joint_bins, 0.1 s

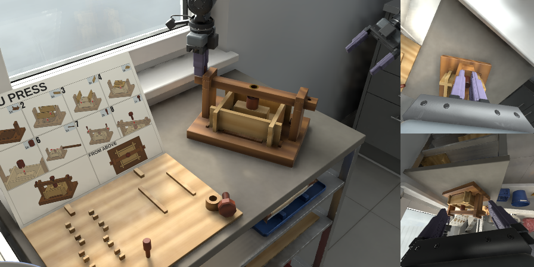R joints -14 46 -12 97 -60 3 -19, 308 -234 199, 14 74 -66, -95 -9 -29, 94. L joints 67 28 -105 71 -59 -11 -10, 499 209 177, 0 0 -100, 62 -78 0, 15. Torso joints 697. Base. Camera -453 725 756, 70 -38 -60, -47 -88 2

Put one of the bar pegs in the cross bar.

128 128 128 128 128 128 128 255 128 128 128 128 128 128 128 1 128 128 128 128
